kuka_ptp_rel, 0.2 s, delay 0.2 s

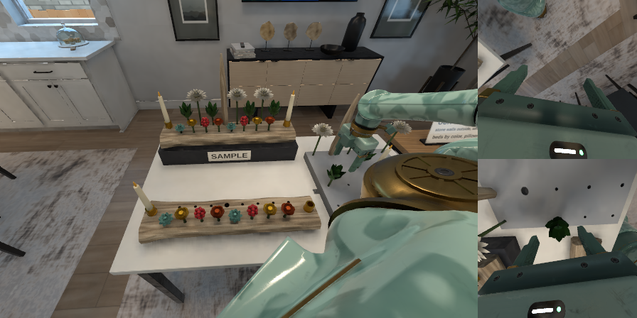R joints 75 114 -97 97 117 -76 -57, 189 -648 146, 0 0 -100, -87 50 0, 76. L joints 137 90 -118 122 144 -128 79, 326 424 309, 0 0 -100, 0 100 0, 110. Torso joints 398. Base. Head -43 44. Camera 106 -56 605, 52 -49 -70, -68 -73 0

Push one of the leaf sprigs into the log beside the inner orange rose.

R: PTP_REL {A1 -0.47, A2 -2.25, A3 -3.92, A4 -0.76, A5 -2.38, A6 5.54, A7 -0.61}
L: PTP_REL {A1 0.03, A2 0.13, A3 0.03, A4 0.04, A5 0.04, A6 -0.10, A7 0.00}
